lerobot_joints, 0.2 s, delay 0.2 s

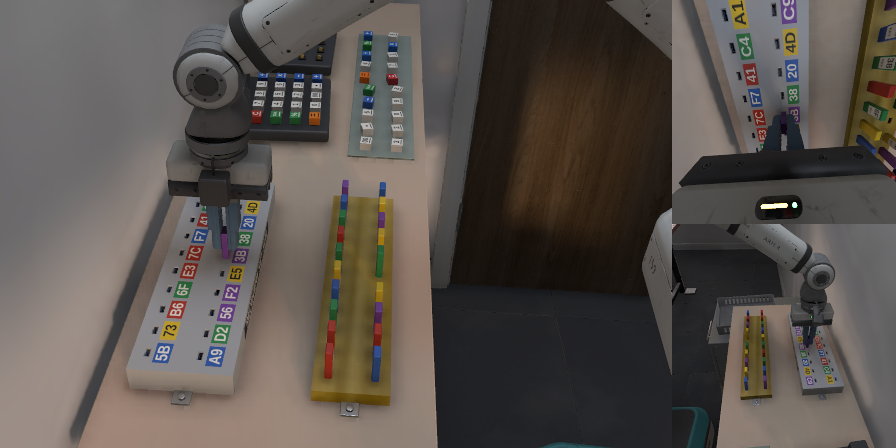R joints -4 47 78 0 55 -89, 700 43 29, 0 0 -100, -100 -5 0, 7. Torso joints 451. Camera 498 773 636, 8 -78 -62, -99 -12 3
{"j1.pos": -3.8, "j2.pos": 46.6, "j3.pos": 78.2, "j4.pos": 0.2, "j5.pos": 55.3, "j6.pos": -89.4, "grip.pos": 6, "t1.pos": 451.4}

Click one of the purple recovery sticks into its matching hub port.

{"j1.pos": -3.8, "j2.pos": 46.6, "j3.pos": 78.5, "j4.pos": 0.2, "j5.pos": 54.8, "j6.pos": -89.4, "grip.pos": 20, "t1.pos": 451.6}
